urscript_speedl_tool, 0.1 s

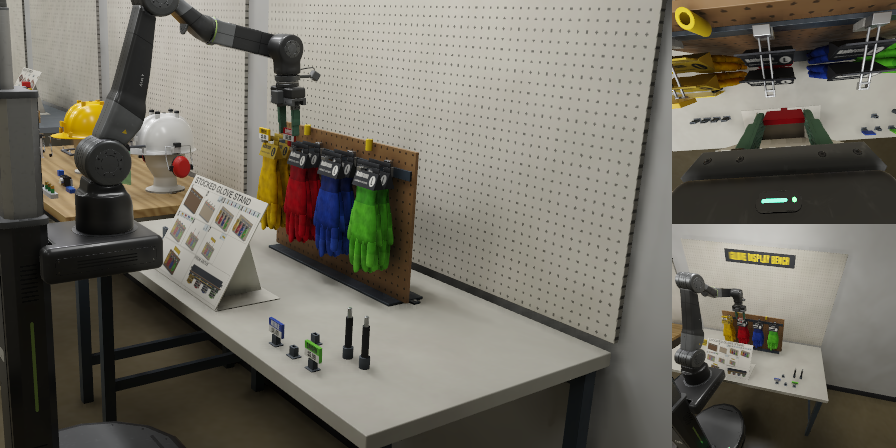R -119 297 2159, 6 100 4, 58 0 -81, 55. Base. Camera 718, 1 25 97, 100 -4 0

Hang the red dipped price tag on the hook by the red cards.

speedl(in_tool([0.078, -0.032, 0.014, 0.00, 0.00, 0.00]), a=5)
rq_move(151)
set_base([0.000, 0.000, 0.00])
